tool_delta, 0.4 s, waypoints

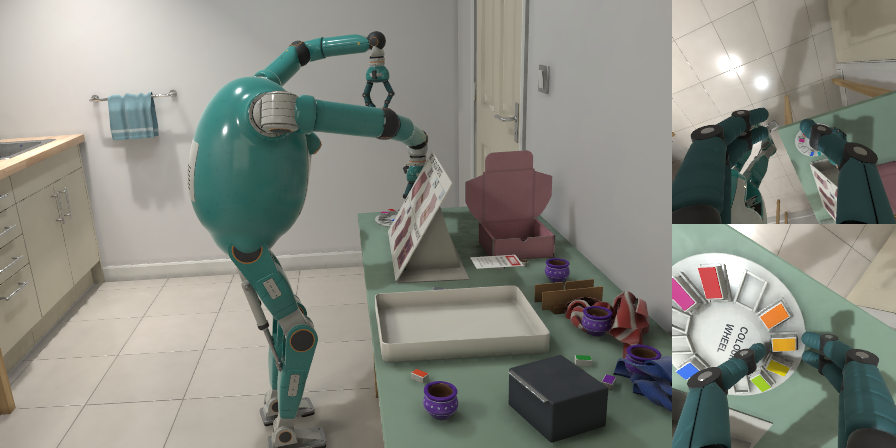R 252 621 2114, 0 100 1, 86 -1 52, 39, tips 0 -29 145, 12 27 147, -12 28 147. L 144 299 2396, 0 100 0, 92 0 -39, 34, tips 0 26 146, 12 -25 146, -12 -25 147. Base. Camera 660, -2 30 95, 100 7 0

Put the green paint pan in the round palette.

R460394392500500471501t500499500i500501500m500501500 L500500500500500500501t500499500i500500500m500500500 B500500500
